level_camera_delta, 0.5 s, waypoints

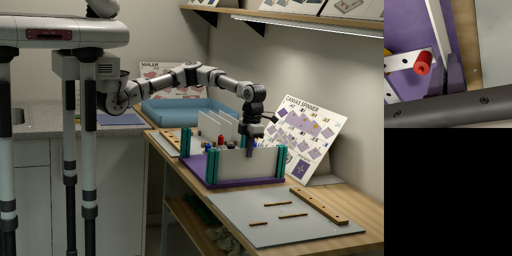R 239 521 1569, 0 100 0, 35 0 -94, 2. Base. Camera 644, 2 27 96, 100 -6 0

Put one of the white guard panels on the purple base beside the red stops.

R499506500500500500518 B500500500
